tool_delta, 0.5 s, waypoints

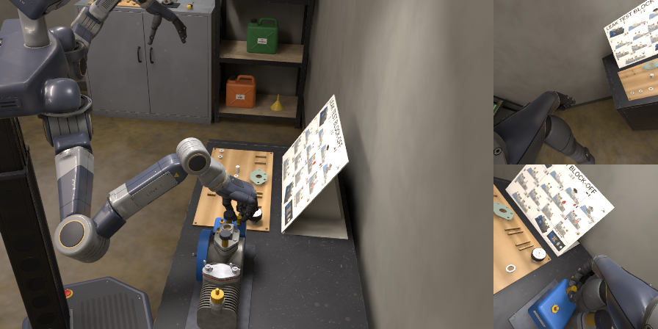R 11 755 918, 1 100 0, 96 -1 27, 5, tips 15 36 124, 23 55 126, 6 57 125, -10 43 56, -22 42 51. L -258 528 1593, 0 100 0, -95 0 -32, 96, tips 15 12 123, 21 -106 124, 4 -106 125, -13 -107 122, -28 -104 102. Base. Camera 887, 2 55 84, 100 -4 0

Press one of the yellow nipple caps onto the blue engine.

R500500504500500500495t501511496i499494498m500495498r500499500l501499501 L500500500500500500500
